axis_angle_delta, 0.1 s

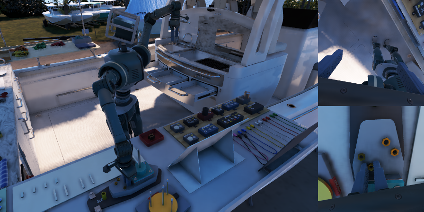R 338 -675 60, 0 1 -100, -88 48 0, 12. L 312 276 536, 0 0 -100, 0 -100 0, 110. Base. Camera 689 -1257 865, -27 82 -51, 95 31 0

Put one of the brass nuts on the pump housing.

right rotation: -0.89 -0.44 -0.09 0.1; gripper: 0.8
left position: 0.0 0.0 0.0
base: 0.0 0.0 0.0
